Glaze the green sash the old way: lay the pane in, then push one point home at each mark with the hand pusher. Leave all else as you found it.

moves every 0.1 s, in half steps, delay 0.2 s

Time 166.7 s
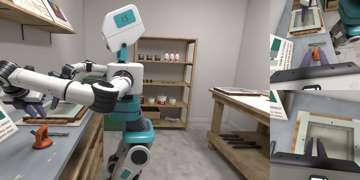C512 R377585495460592498495501600016e409524574 L403568412495576564600500507029e480532369

R520502601501500496500
R520502601
R518502601501502496500
R518504601501502496500
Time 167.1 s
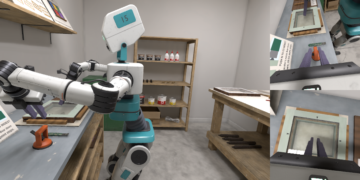C512 R381585517462592498495501600016e414525596 L403568413495576564600500507029e480532369

R518504601501500496500e556500589
R520502601503500495500
R520500601
R520502601501500496500
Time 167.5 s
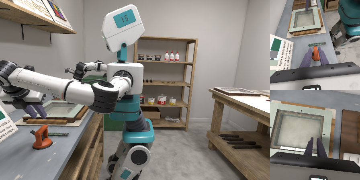C512 R385586539464593498496501600016e427526617 L403568413495576564600500507029e480532369

R518502601
R518502601501502497500
R520502599503502495500
R518500599
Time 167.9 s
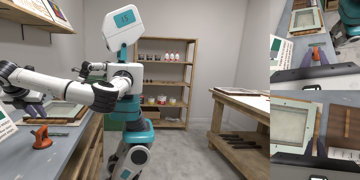C512 R389586562466594498495501600016e446529633 L403568413495576564600500507029e480532369

R518500601501500497500
R520502601501500496500
R518502601
R518502601501502497500
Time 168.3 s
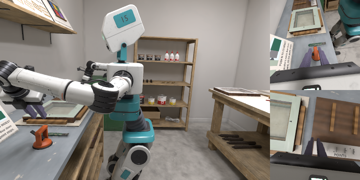C512 R393586584468595498496501600016e467532642 L403568413495576564600500507029e480532369

R520502599501500497500
R518500599501500497500
R518502599501502496500
R517510591
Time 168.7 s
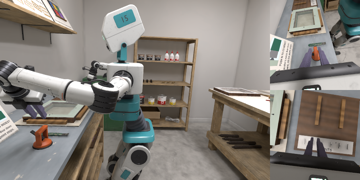C512 R397587607470595498496501600016e484533644 L403568413495576564600500507029e480532369

R515520573501500497500e533510498 Le502500499
R509530541
R501534515
R501524502
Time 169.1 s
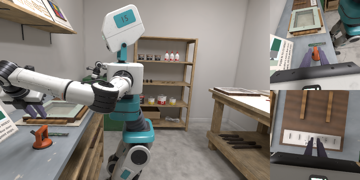C512 R401590625473596498496501600016e492535644 L403568413495576564600501507029e480532369

hold
hold
hold
hold
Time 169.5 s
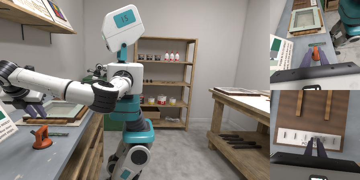C512 R401594625473596499496500600016e492535644 L403568413495576564600500507029e480532369

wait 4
R487506498
R477514499502502499500
R483516499
R491514499
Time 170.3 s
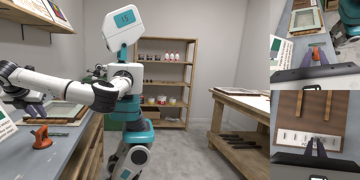C512 R398595625473596499497500600016e489534644 L403568413495576564600500507029e480532369

R497508499
hold
hold
R500500500500500500493
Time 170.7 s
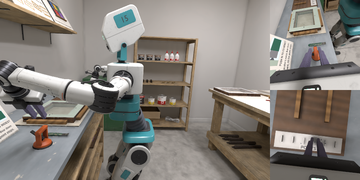C512 R397597625473596500497500600016e488534644 L403568413495576564600500507029e480532369

hold
hold
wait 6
R500496500
R500492500
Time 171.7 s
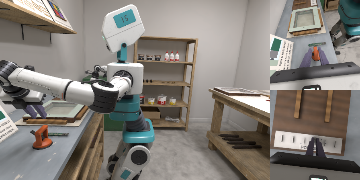C512 R397597625473596500497500600009e488534644 L403568413495576564600500507029e480532369

R500486500
R501482502
R500486500
hold
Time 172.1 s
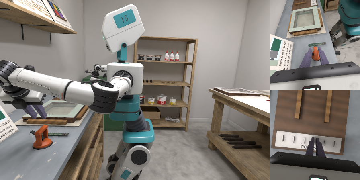C512 R397594625473596500497499600009e488534644 L403568413495576564600500507029e480532369

hold
hold
R500482500 L501502508496514501513
R499466496 L501506516493528504500
R491466471 L499508523492542507500
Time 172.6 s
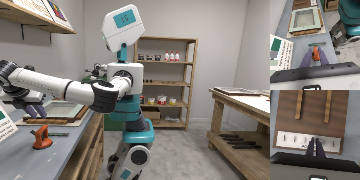C512 R397593625473596500497500600009e488534644 L403568413496577564600501506029e478532369

R484474444 L500510527489552510500
R478486421 L499512530487556511500
R474496408 L499510530489556510500
R472500402500498500500 L499510530489554510500
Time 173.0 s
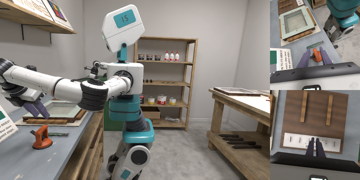C512 R395586616473596500497499600009e481533644 L403570418512582556596506471042e466531372

R472500402 L499512528489554510500
R474498401e422484479 L499510528489556510500
R475498403 L497510528489556510500
R473498404 L496510527487554513500
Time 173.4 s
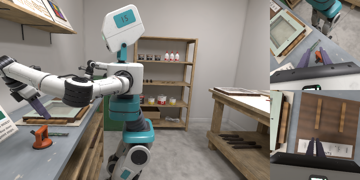C512 R389586595473596500497499600009e463531641 L403573425527588540574508433042e453530377

R472500402498498501500 L494510525487554513500
R472500402 L494510525489556510500e461480528
R472500402 L494514525489554510500e465464528
R475500403 L492524521490546509500e474470523
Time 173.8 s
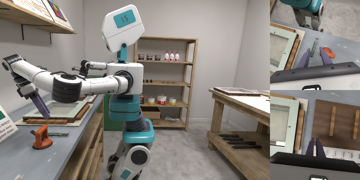C512 R383586573473596500496499600009e444528632 L402575431532593519538506408042e443527383

R475498403 L495538518492536507500e480490517
R472498402 L497552509495520504500
R473500404498498501500 L499554503
R478508419 L500536500
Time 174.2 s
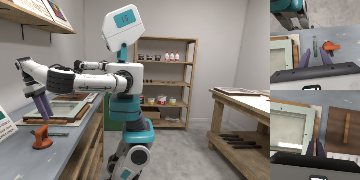C512 R377586551473596500496499600009e427526617 L400582435530596502507500400042e438525387

R484518438
R491524467
R497526490
R500520500
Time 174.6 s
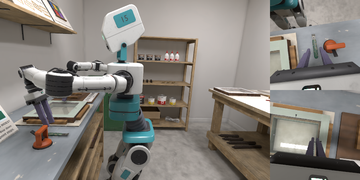C512 R373589535473596499495500600009e418527605 L400588435530596501506499400042e438527386

R500512500
R500510500
R500510500
hold
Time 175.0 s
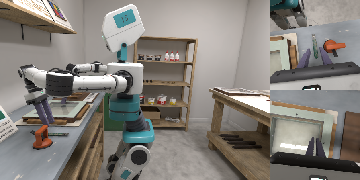C512 R373592534473596499495500600009e418529605 L400588435529596501506500400042e438527386

hold
hold
R500502500500500500507
hold
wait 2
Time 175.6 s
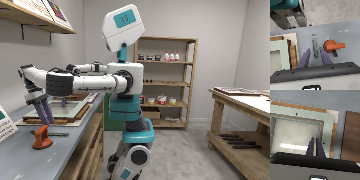C512 R373593534473596499495500600009e418529605 L400588435529596502506500400042e438527386

hold
hold
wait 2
R501486502
R502468506
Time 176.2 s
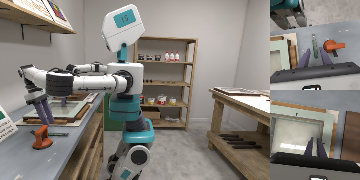C512 R373593534473596499495500600016e418529605 L400588435529596502506500400042e438527386

R507464529
R514474556501500497500
R522488579501498496500e545492561
R524496593501498496500e560498573
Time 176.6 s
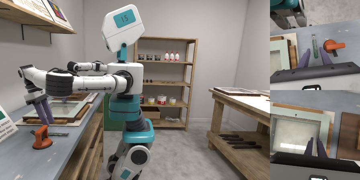C512 R375587541473596499495500600016e422527611 L400588435529596502506500400042e438527386

R526500599501500496500e565504569
R528502598501500496500
R527502596501500496500
R525502597501500496500
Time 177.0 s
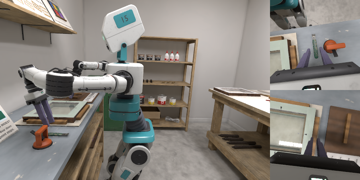C512 R380586562476597499494500600016e437527627 L400588435529596502506500400042e438527386

R526502599501500496500
R528502598501500496500
R528500598503500495500
R526500599503500495500
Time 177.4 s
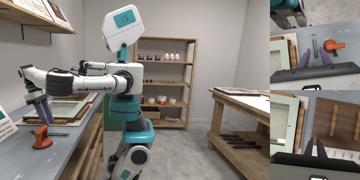C512 R386587584479598498494501600016e454530638 L400588435529596502506500400042e438527386

R525500597501500496500
R525502597501500496500
R526502599501500496500
R526500599501500496500
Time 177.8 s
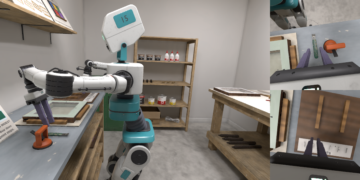C512 R392587606482598499493500600016e469532643 L400588435529596502506500400042e438527386

R528500598503500495500
R527502596503500495500
R522510586
R519520570501500497500
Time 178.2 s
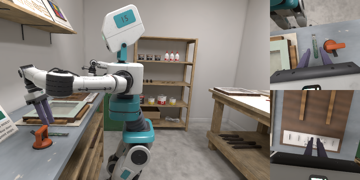C512 R398587628485599499493500600016e480533644 L400588435529596502506500400042e438527386

R511530541
R502534514
R501524502
hold
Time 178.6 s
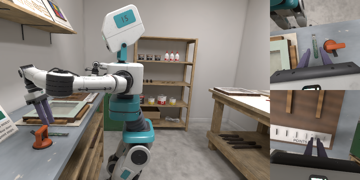C512 R400593638486599499493500600016e484533644 L400588435529596502506500400042e438527386

hold
hold
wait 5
R487506498500504500500
R479514499500508500500
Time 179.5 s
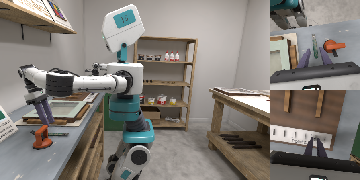C512 R400594638486599499493500600016e484534644 L400588435529596501506500400042e438527386

R485516499
R494514500
hold
hold
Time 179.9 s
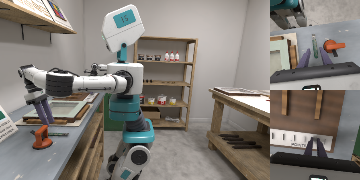C512 R397597637486599500497500600016e481534644 L400588435529596501506500400042e438527386

R500500500
R500500500500500500493
hold
hold
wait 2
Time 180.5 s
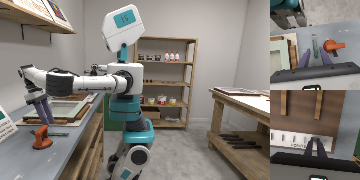C512 R397597637486599500497500600013e481534644 L400588435529596501506500400042e438527386

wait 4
R500496500
R500488500
R500480500
R500484500
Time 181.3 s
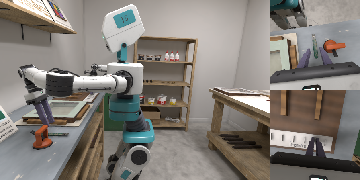C512 R397597637486599500497500600009e481534644 L400588435529596501506500400042e438527386

R500492500
hold
hold
hold
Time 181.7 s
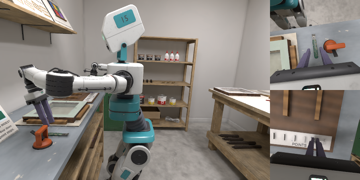C512 R397594637486599500497500600009e481533644 L400588435529596501506500400042e438527386

R500484500
R498466494
R489464468500490500500
R481474435500476500500
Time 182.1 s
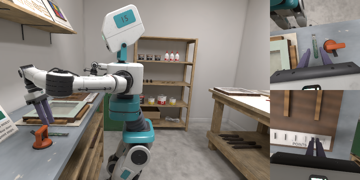C512 R397590637486599500497500600009e481533644 L400588435529596501506500400042e438527386

R470486409500468500500
R467494393500462500500e442488491 Le501500502
R465498385499460498500
R465498385500460500500
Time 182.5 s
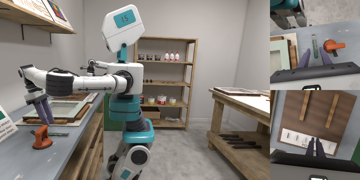C512 R391587618487599497474500596009e471532643 L400588435529596501506500400042e438527386

R465502385498460501500
R465500385498460501500
R465500385498460501500e421486463
R465498385498460501500
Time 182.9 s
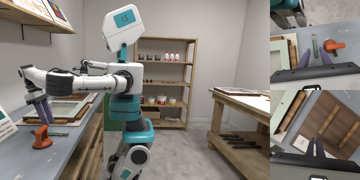C512 R383586593489599493445500584009e454530637 L400588435529596501506500400042e438527386

R465496387500460500500
R467500387500460500500
R467500387498460501500
R465498385498460501500
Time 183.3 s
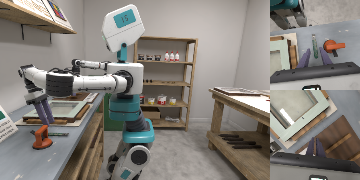C512 R376586567492599490422500563009e435528625 L400588435529596501506499400042e438527386

R465498385498460501500
R465500387499460503500e438492413
R466500389499462503500
R465498387499462503500
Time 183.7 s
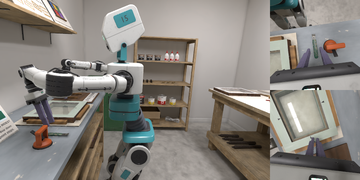C512 R368586541496599487407501536009e420527607 L400588435529596501506499400042e438527386

R465500387498460501500
R466500391498462501500
R472508408499468503500
R478518433499476503500
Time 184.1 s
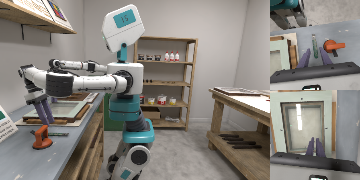C512 R361586516501599486400501506009e410527582 L400588435529596501506499400042e438527386

R487526466501488502500
R495528491
R498520501499500503500
R498512501
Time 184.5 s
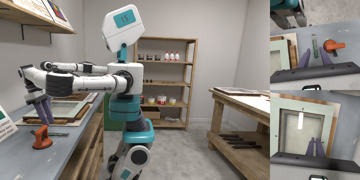C512 R358591507502599487400501495009e408529571 L400588435529596501506500400042e438527386

R498510501
R499508503
R501504502
R500502500
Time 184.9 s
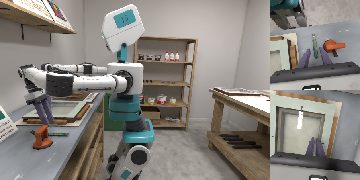C512 R358593507501599486400500495009e408531572 L400588435529596502506500400042e438527386

hold
hold
hold
R500500500500500500507
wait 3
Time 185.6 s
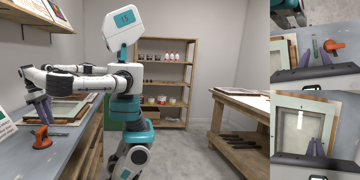C512 R358593507501599486400500495009e408531572 L400588435529596502506500400042e438527386

hold
hold
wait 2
R500482500
R502466506500500500484
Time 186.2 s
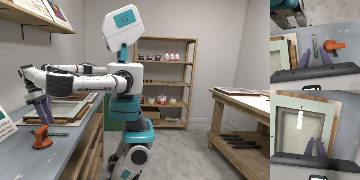C512 R358593507501599486400500495016e408531572 L400588435529596502506500400042e438527386

R513464527
R524474553502502499500
R533486575504504499500
R540496590504504499500
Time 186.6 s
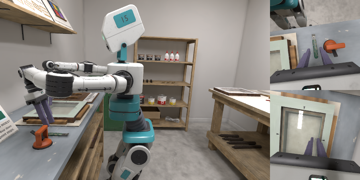C512 R361587513500599486400499496000e409527579 L400588435529596502506500400042e438527386

R542500596504504499500
R542502596503504497500
R543502593503504497500
R543502593506504498500
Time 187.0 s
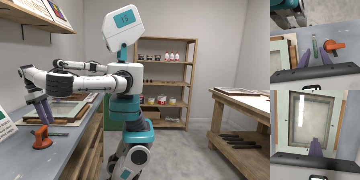C512 R369586534499599489400499499000e416528600 L400588435529596502506500400042e438527386

R541502594e549494572
R542502596503504497500
R542502596505504496500
R541500594506504498500
